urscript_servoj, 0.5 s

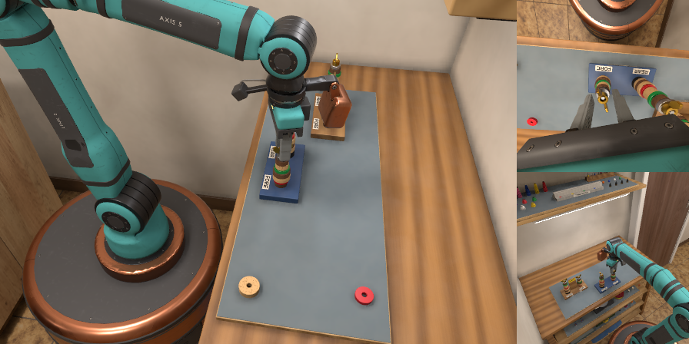R joints 8 -17 119 0 79 -24, 471 -61 134, 0 0 -100, -26 96 0, 34. Camera 496 -712 712, -8 70 -71, 99 12 0
servoj([0.1482, -0.3019, 2.0691, 0.0015, 1.3737, -0.4141])
rq_move(177)

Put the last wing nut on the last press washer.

servoj([0.1603, -0.2817, 2.0518, 0.0013, 1.3721, -0.4306])
rq_move(154)
